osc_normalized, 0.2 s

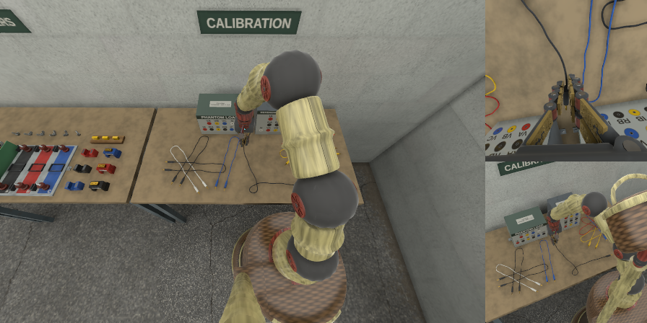R 595 120 94, 0 -1 -100, 25 97 -1, 9. Base. Camera 42 187 925, 46 -5 -88, -10 -100 0

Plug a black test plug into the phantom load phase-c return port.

[0.195, 0.125, -0.093, 0.000, 0.001, 0.165, 1.00, 0.000, 0.000, 0.000]
